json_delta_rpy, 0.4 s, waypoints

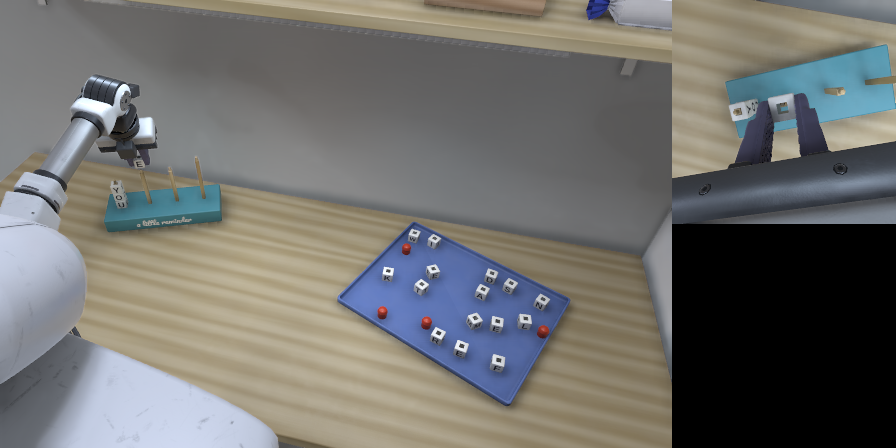R 826 448 168, 35 21 -91, 52 -86 0, 21. Base. Camera 91 -289 867, 69 26 -68, 36 -93 2

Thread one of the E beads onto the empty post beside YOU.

{"arm": {"position": {"x": -0.2, "y": 2.9, "z": -1.7}, "rotation": {"roll": 0.1, "pitch": -0.1, "yaw": 0.1}, "grip": 0.00}}
